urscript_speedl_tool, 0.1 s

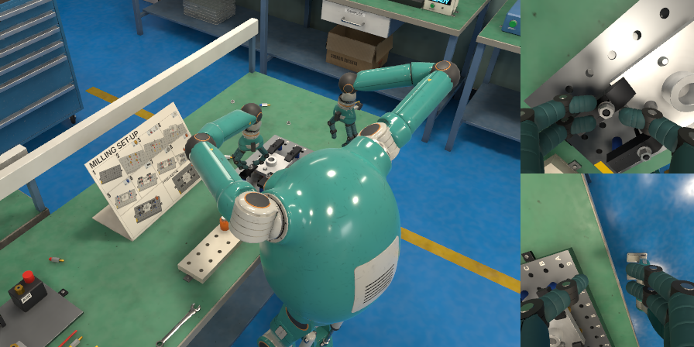R 305 1153 1503, -2 100 0, 65 1 -76, 42, tips 0 -30 146, 12 28 146, -12 29 147. L -22 1232 1439, -1 100 2, 97 1 25, 21, tips 0 20 129, 12 -18 131, -12 -18 131. Base. Camera 1311, 1 66 75, 100 -1 0

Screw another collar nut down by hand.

speedl(in_tool([0.000, 0.000, 0.000, 0.00, 0.00, 0.00]), a=5) # right
rq_move(171) # right
set_thumb([0.000, 0.000, 0.000]) # right
set_index([0.000, 0.000, 0.000]) # right
set_middle([0.000, 0.000, 0.000]) # right
speedl(in_tool([0.000, 0.000, 0.000, 0.01, 0.02, -2.07]), a=5) # left
rq_move(211) # left
set_thumb([0.000, 0.000, 0.000]) # left
set_index([0.000, 0.000, 0.000]) # left
set_middle([0.000, 0.000, 0.000]) # left
set_base([0.000, 0.000, 0.00])
